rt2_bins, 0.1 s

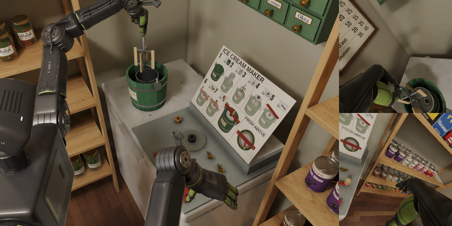R 523 -52 1112, 0 0 -100, 100 0 0, 96, tips 15 -12 123, 21 106 124, 4 106 125, -13 107 122, -28 104 102. L 350 681 1232, 1 -1 -100, -26 -97 0, 0, tips 16 -37 124, 17 -54 126, 7 -45 63, -10 -43 56, -22 -42 51. Base. Camera 384 -481 1852, 5 72 -69, 100 -7 0

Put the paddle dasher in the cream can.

0 128 128 128 128 128 128 0 128 128 128 128 128 128 128 128 128 128 128 128 128 128 128 127 128 125 128 128 130 255 128 128 128 128 128 128 128 128 128 128 128 128 128 128 128 128 128 128
